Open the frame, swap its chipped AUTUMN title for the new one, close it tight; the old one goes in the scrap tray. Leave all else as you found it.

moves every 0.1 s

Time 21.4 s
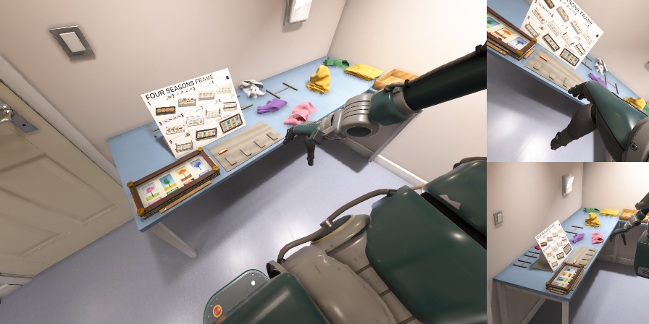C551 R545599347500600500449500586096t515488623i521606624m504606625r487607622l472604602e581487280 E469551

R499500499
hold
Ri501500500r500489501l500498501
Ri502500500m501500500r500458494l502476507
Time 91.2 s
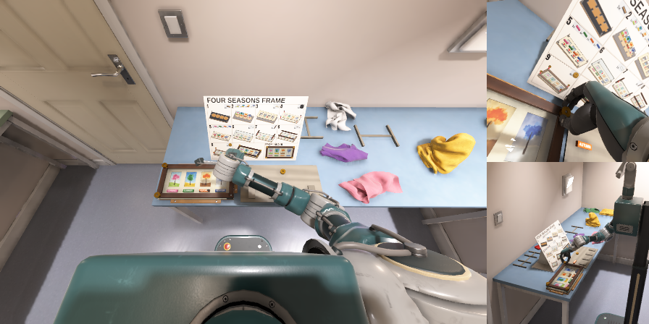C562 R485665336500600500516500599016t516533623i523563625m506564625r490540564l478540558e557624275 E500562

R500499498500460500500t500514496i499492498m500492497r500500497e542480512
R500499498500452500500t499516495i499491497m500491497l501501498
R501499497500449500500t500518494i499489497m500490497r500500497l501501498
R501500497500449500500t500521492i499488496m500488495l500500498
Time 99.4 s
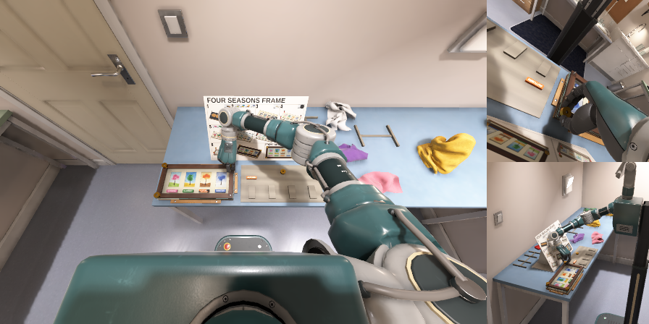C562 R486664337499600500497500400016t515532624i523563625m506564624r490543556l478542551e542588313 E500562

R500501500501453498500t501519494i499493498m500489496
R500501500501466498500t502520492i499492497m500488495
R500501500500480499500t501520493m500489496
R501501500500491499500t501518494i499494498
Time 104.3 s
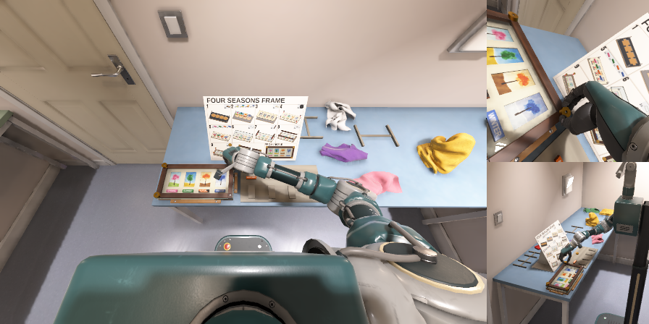C562 R485665336501600501448500585015t516532624i524562625m506563625r490540561l479539555e576611283 E500562

R501500498499453500500t499507498i499497499m500496499l500500498
R501501498499455500500t499504499m500497499l500501498
R501501499500459500500t499502499i500498500r499501499l500501499
R501501499500461500500t500501500i500499500m500498499r499502500l500501500
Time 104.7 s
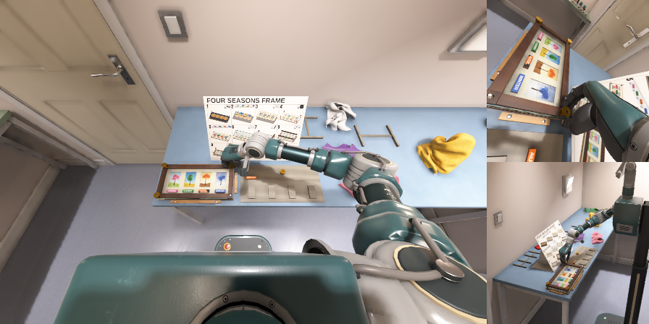C562 R486664336501600501403500526017t515531624i524563625m507565625r490541558l479540552e580596296 E500562

R501501499499460500500r500501501l500500501
R501501500499458500500t500504499i499497499m500496499r500500502
R501501500500455499500t500506499i499496499r500500501
R501501500500451499500r500501499l500501499
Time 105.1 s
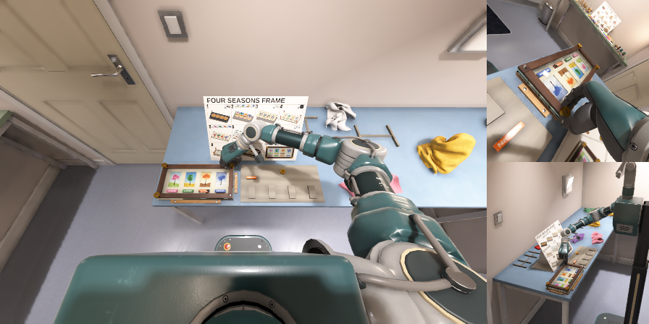C562 R486664336500600501407500464017t516532624i524563625m507565625r490541559l478540553e572592304 E500562

R501501500499448499500m500495499
R500501500499447499500t499503499i500497499m500496499
R500501500500447499500t499502499m500497499
R500501500500447498500t499501499i500498499r500499501l501500501
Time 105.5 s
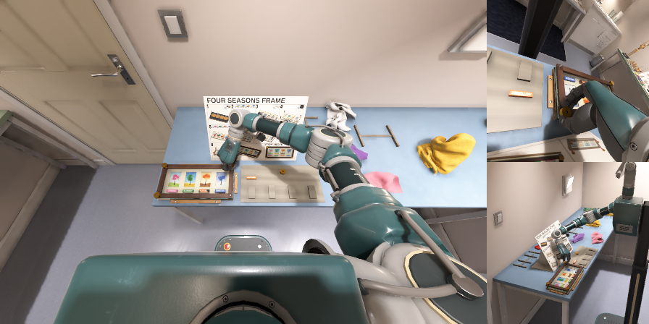C562 R486664336499600500459500409017t515531624i524563625m507565625r490542558l478541552e552590311 E500562

R500501501500447498500i500499500m500498499r500499502l501499502e447488511
R499501501500447498500t500504499i499498500m500496499
R499500500501453499500t501509498i499496499m500494498
R499500500501466499500t501514496i499492498m499491497r500501499l500501499
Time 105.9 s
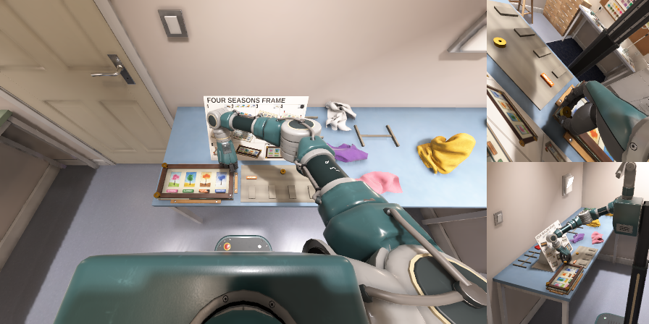C562 R486664337499600500533501405017t515531624i523562625m507564625r490541560l479540554e534586314 E500562

R499500500500479499500i499493498r500501498l500501498
R500500499500491499500t500509498i499495499m500494498r500501497
Rl500501498
Rt500507498i500497499m500495498r499501498
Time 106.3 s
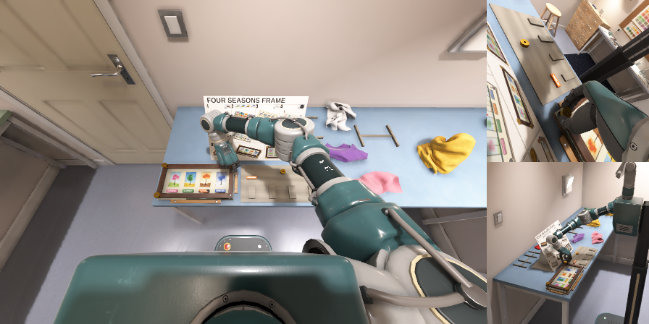C562 R486664337500600500550500413016t515532624i523562625m506564625r490543557l478541552e531585315 E500562

Rt500505499i500498499m500497499
R500500499500501500500t500503499i500499499m500498499
R500500499500503500500t500501500i499500500m500499500r501499501l500500501
R500500499500509500500t500499500i500501500m500501500
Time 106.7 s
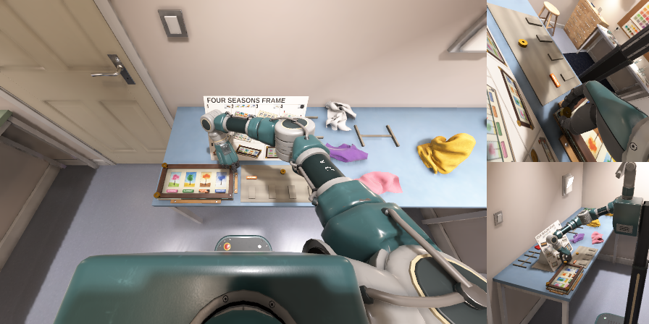C562 R486664337500600500548500412018t515531624i524562625m506565625r490543556l478542551e531585314 E500562

R500500499500518500500t500499500i500501500m500501500
R500500499500530500500t500498500i500502500m500502500
R500500498500542500500t500497500i500503500m500502500
R500500498501550501500t500496500i500504500m500503500e539510495
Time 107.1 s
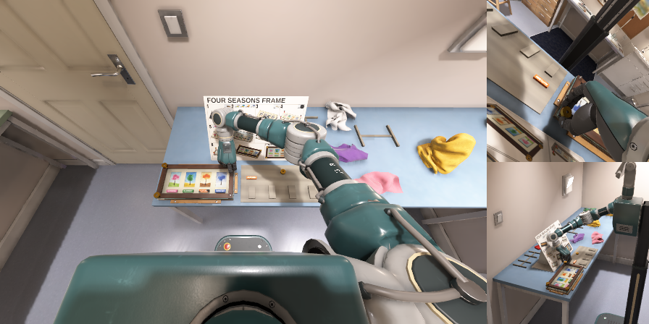C562 R486664336500600500497500400023t515528624i524565625m506568625r491542557l478542552e539588313 E500562

R501500498501553501500m500503499
R501500498500553501500m500503500
R499499497500553502500i500502500m500501500r500500501l500499501e551511482
R498499497500553501500m500498500
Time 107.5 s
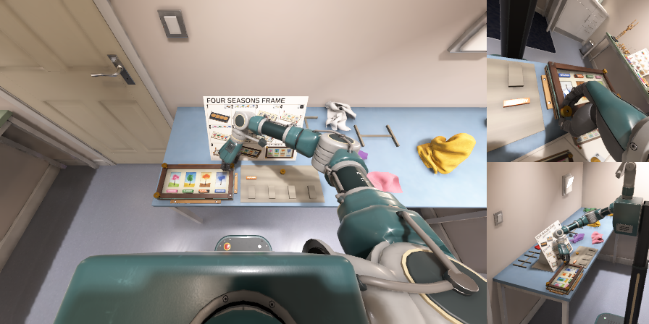C562 R486664336501600500426501433028t515526624i524568625m506570625r491542558l478541553e559593308 E500562

R498499497500553501500m500498500r500500502
R498500497501551501500r499500503l500500502e541505478
R498499497501546502500t500499500r499500504l501498503
R498499497501542501500l501498503e523508480
